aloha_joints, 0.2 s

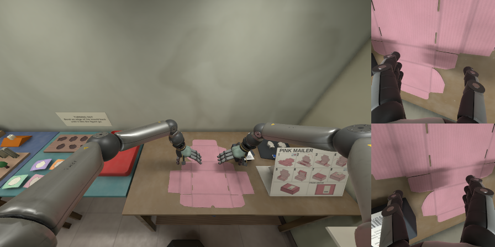R joints 87 44 -125 77 -42 19 40, 574 -287 89, 1 31 -95, 2 95 31, 126, tips 0 -75 145, 23 74 147, 0 74 147, -23 74 147. L joints 71 12 -93 64 -62 -2 48, 577 -21 90, -1 -30 -95, 1 95 -30, 126, tips 0 76 145, 23 -74 147, 0 -74 147, -23 -74 147. Torso joints 867. Base. Head 0 41. Camera 141 -2 801, 75 0 -66, 0 -100 0
[1.232, 0.211, -1.622, 1.118, -1.080, -0.034, 0.835, 1.00, 0.000, 0.076, 0.145, 0.023, -0.074, 0.147, 0.000, -0.074, 0.147, -0.023, -0.074, 0.147, 1.525, 0.760, -2.178, 1.348, -0.730, 0.340, 0.697, 1.00, 0.000, -0.075, 0.145, 0.023, 0.074, 0.147, 0.000, 0.074, 0.147, -0.023, 0.074, 0.147, 0.867, 0.000, 0.000, 0.000, 0.000, 0.722]

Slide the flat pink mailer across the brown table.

[1.184, 0.186, -1.645, 1.047, -1.019, -0.032, 0.774, 1.00, 0.000, 0.076, 0.145, 0.023, -0.074, 0.147, 0.000, -0.074, 0.147, -0.023, -0.074, 0.147, 1.450, 0.724, -2.173, 1.275, -0.687, 0.342, 0.678, 1.00, 0.000, -0.075, 0.145, 0.023, 0.074, 0.147, 0.000, 0.074, 0.147, -0.023, 0.074, 0.147, 0.867, 0.000, 0.000, 0.000, 0.000, 0.724]
